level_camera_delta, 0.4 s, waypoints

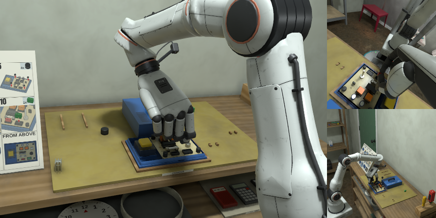R 73 419 745, 16 98 13, 55 2 -83, 0, tips 25 54 154, 27 78 156, 9 64 89, -14 60 80, -31 59 72. Base. Camera 1310, 4 41 91, 100 -9 0

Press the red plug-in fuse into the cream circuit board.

R498524494499525501501t500504499i501495498m500500500r500500500l501500500
